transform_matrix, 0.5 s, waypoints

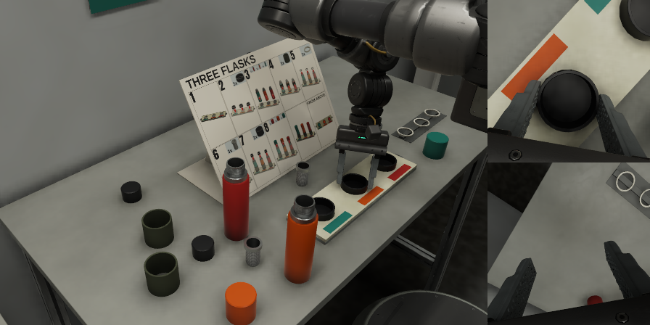R 437 -381 272, 1 0 -100, -70 71 0, 73. L 297 159 33, -16 31 -94, 89 45 0, 58. Base. Camera -75 957 687, 54 -61 -58, -74 -67 0
right matrix: -0.709 -0.705 0.006 0.437 -0.705 0.709 -0.001 -0.381 -0.003 -0.005 -1.000 0.272; gripper: 0.073
left matrix: -0.422 0.893 -0.157 0.297 0.839 0.450 0.305 0.159 0.343 -0.002 -0.939 0.033; gripper: 0.058
base: 0.000 0.000 0.000

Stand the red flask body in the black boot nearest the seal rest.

right matrix: -0.715 -0.699 0.001 0.437 -0.699 0.715 -0.001 -0.380 0.000 -0.002 -1.000 0.273
left matrix: -0.422 0.893 -0.157 0.299 0.839 0.451 0.305 0.161 0.343 -0.003 -0.939 0.039; gripper: 0.073
base: 0.000 0.000 0.001
